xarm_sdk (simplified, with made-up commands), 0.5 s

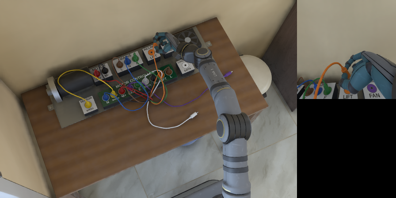R 728 -29 132, 32 77 -55, 94 -33 9, 2, tips 14 29 89, 18 48 91, 5 38 52. Base. Camera 90 265 1424, 32 -13 -94, -41 -91 -1
arm.set_servo_cartesian([727.9, -29.4, 131.8, 170.7, -56.0, 78.6])
arm.set_gripper_position(19)
arm.move_thumb(14.3, 28.7, 89.4)
arm.move_index(18.2, 48.0, 91.3)
arm.move_middle(5.5, 38.3, 52.5)
base.move(0.0, 0.0, 0.0)

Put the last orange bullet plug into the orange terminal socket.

arm.set_servo_cartesian([748.5, -25.5, 85.0, 176.0, -62.8, 70.3])
arm.set_gripper_position(0)
arm.move_thumb(16.9, 33.7, 87.9)
arm.move_index(16.8, 42.6, 87.8)
arm.move_middle(5.5, 38.3, 52.4)
